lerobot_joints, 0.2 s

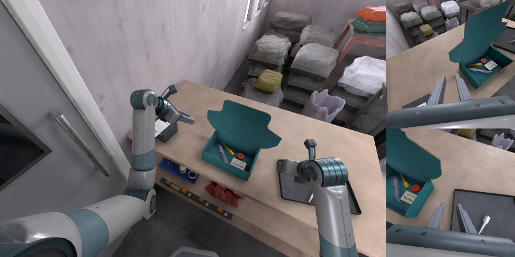R joints 3 20 -2 131 15 -101 19, 524 -318 98, 50 -3 -87, -9 -100 -2, 38. L joints 26 -3 3 110 28 -103 -35, 668 107 189, 46 -50 -73, -73 -68 0, 30. Torso joints 855. Base. Camera 132 10 738, 66 10 -75, 14 -99 0
{"right_j1.pos": 3.1, "right_j2.pos": 19.9, "right_j3.pos": -1.8, "right_j4.pos": 130.6, "right_j5.pos": 15.4, "right_j6.pos": -101.4, "right_j7.pos": 19.4, "right_grip.pos": 30, "left_j1.pos": 26.2, "left_j2.pos": -3.3, "left_j3.pos": 2.7, "left_j4.pos": 110.0, "left_j5.pos": 27.8, "left_j6.pos": -103.5, "left_j7.pos": -34.6, "left_grip.pos": 24, "t1.pos": 855.0, "forward.pos": 0.0, "left.pos": 0.0, "turn_left.pos": 0.0}

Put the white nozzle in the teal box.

{"right_j1.pos": -0.8, "right_j2.pos": 19.4, "right_j3.pos": 2.9, "right_j4.pos": 131.2, "right_j5.pos": 11.3, "right_j6.pos": -102.0, "right_j7.pos": 24.6, "right_grip.pos": 30, "left_j1.pos": 26.2, "left_j2.pos": -3.3, "left_j3.pos": 2.7, "left_j4.pos": 109.9, "left_j5.pos": 27.7, "left_j6.pos": -103.4, "left_j7.pos": -34.6, "left_grip.pos": 24, "t1.pos": 855.1, "forward.pos": -0.1, "left.pos": 0.0, "turn_left.pos": 0.0}
